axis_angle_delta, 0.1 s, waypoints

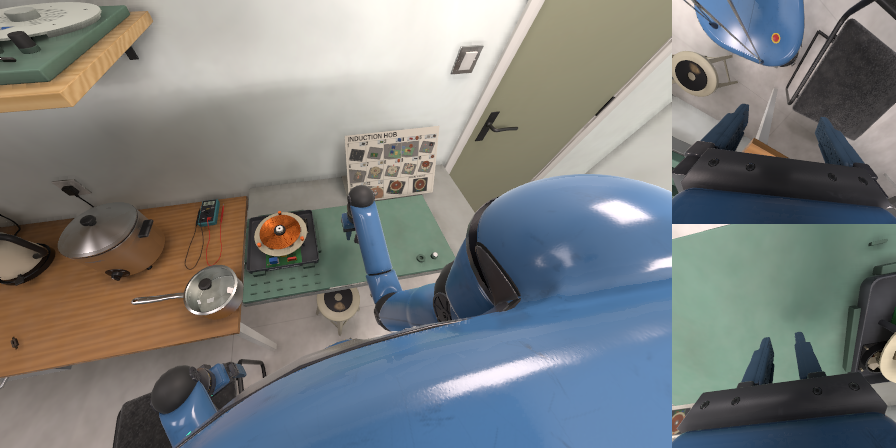R 462 -292 909, 7 0 -100, 29 96 2, 32. L 221 248 861, 0 0 -100, -20 98 0, 94. Base. Camera 94 -32 1620, 51 -26 -82, -45 -89 0

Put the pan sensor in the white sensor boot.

right position: -5.9 -8.5 -1.0; rotation: 0.07 0.97 -0.23 4.1
left position: 0.0 0.0 0.0; rotation: 0.58 -0.62 -0.53 0.6
base: 0.0 0.0 0.0
